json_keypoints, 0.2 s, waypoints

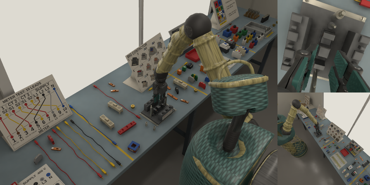R 644 -328 111, 0 0 -100, 100 1 0, 31. Base. Camera -121 662 1298, 51 -54 -67, -72 -69 0
{"arm": {"points": [644.2, -328.2, 231.2, 619.0, -328.4, 111.2, 669.9, -327.9, 111.3]}, "base": [0.0, 0.0, 0.000]}

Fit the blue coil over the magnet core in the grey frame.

{"arm": {"points": [644.1, -325.0, 266.3, 618.4, -325.2, 146.3, 669.3, -324.7, 146.2]}, "base": [0.2, 0.0, 0.000]}
